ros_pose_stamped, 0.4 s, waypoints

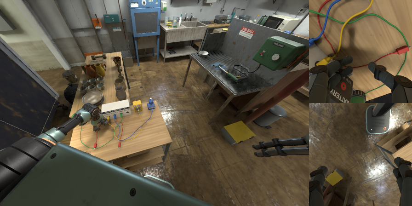R 314 -326 489, 0 0 -100, 0 100 0, 126, tips 0 -75 146, 12 74 147, -12 74 147. L 353 536 93, 1 15 -99, -100 4 0, 29, tips 0 24 145, 12 -23 147, -12 -23 147. Base. Camera 126 24 824, 61 20 -77, 31 -95 0
right_pose: {position: {x: 0.3145, y: -0.3260, z: 0.4886}, orientation: {x: 0.000, y: -1.000, z: 0.000, w: 0.001}}
right_gripper: {position: 0.1261}
right_thumb: {thumb_x: 0.0000, thumb_y: -0.0749, thumb_z: 0.1456}
right_index: {index_x: 0.0115, index_y: 0.0736, index_z: 0.1467}
right_middle: {middle_x: -0.0115, middle_y: 0.0736, middle_z: 0.1467}
left_pose: {position: {x: 0.3530, y: 0.5358, z: 0.0930}, orientation: {x: -0.692, y: 0.718, z: 0.051, w: 0.056}}
left_gripper: {position: 0.0293}
left_thumb: {thumb_x: 0.0000, thumb_y: 0.0236, thumb_z: 0.1453}
left_index: {index_x: 0.0115, index_y: -0.0230, index_z: 0.1466}
left_middle: {middle_x: -0.0115, middle_y: -0.0227, middle_z: 0.1465}
base: {forward: 0.0000, left: 0.0000, turn_left: 0.000}

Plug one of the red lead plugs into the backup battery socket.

right_pose: {position: {x: 0.3137, y: -0.3259, z: 0.4888}, orientation: {x: 0.000, y: -1.000, z: 0.000, w: 0.000}}
left_pose: {position: {x: 0.3221, y: 0.5357, z: 0.0895}, orientation: {x: -0.865, y: 0.497, z: 0.062, w: 0.038}}
left_gripper: {position: 0.0300}
left_thumb: {thumb_x: 0.0000, thumb_y: 0.0242, thumb_z: 0.1452}
left_index: {index_x: 0.0115, index_y: -0.0234, index_z: 0.1466}
left_middle: {middle_x: -0.0115, middle_y: -0.0228, middle_z: 0.1465}
